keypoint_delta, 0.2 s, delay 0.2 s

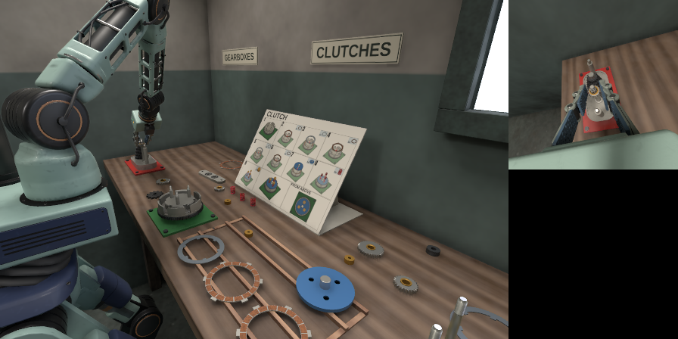R -478 296 1134, -44 68 58, 80 0 60, 29. Base. Camera 417, 0 35 94, 100 0 0

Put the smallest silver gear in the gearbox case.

R500510499508500505494500495 B500500500
